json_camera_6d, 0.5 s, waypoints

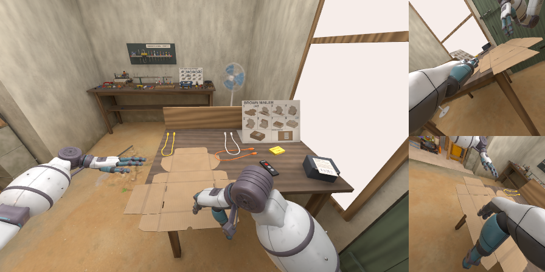R 25 295 513, 6 88 48, -76 -28 59, 119, tips 23 -13 152, 30 130 154, 6 130 154. L -417 213 779, 42 71 57, -87 49 3, 35, tips 72 -128 92, 37 -177 119, 6 -190 126. Base. Head 0 31. Camera 1413, 0 -85 -52
{"right": {"position": [0.025, 0.295, 0.513], "rotation": [-0.651, 0.395, -0.648, -0.757, -0.276, 0.592], "gripper": 0.119, "thumb": [0.023, -0.013, 0.152], "index": [0.030, 0.130, 0.154], "middle": [0.006, 0.130, 0.154]}, "left": {"position": [-0.417, 0.213, 0.779], "rotation": [0.260, 0.506, -0.823, -0.869, 0.493, 0.028], "gripper": 0.035, "thumb": [0.072, -0.128, 0.092], "index": [0.037, -0.177, 0.119], "middle": [0.006, -0.190, 0.126]}, "base": [0.000, 0.000, 0.000], "head": [0.000, 0.550]}

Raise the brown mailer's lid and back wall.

{"right": {"position": [0.013, 0.336, 0.532], "rotation": [-0.650, 0.393, -0.650, -0.758, -0.276, 0.591], "gripper": 0.119, "thumb": [0.022, -0.014, 0.152], "index": [0.030, 0.131, 0.154], "middle": [0.006, 0.130, 0.154]}, "left": {"position": [-0.414, 0.250, 0.833], "rotation": [0.260, 0.505, -0.823, -0.870, 0.493, 0.027], "gripper": 0.035, "thumb": [0.072, -0.129, 0.092], "index": [0.037, -0.177, 0.119], "middle": [0.006, -0.189, 0.126]}, "base": [0.000, 0.000, 0.000], "head": [0.000, 0.550]}
